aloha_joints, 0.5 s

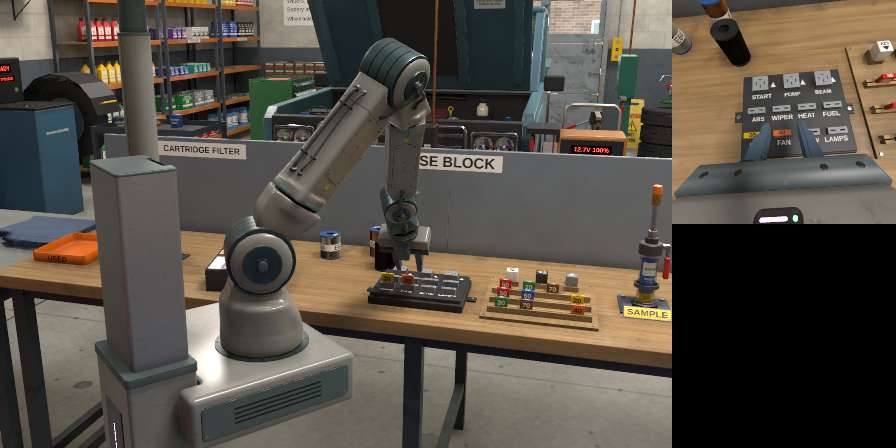R joints 22 35 43 128 37 -10 111, 541 179 85, 46 37 -81, 63 -78 0, 38. Torso joints 543. Base. Camera -470 -1030 615, 54 80 -27, 83 -56 0
[0.389, 0.613, 0.757, 2.228, 0.650, -0.171, 1.934, 0.34, 0.543, 0.000, 0.000, 0.000]

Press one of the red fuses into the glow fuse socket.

[0.349, 0.592, 0.506, 1.979, 0.639, 0.155, 1.859, 0.34, 0.543, 0.000, 0.000, 0.000]
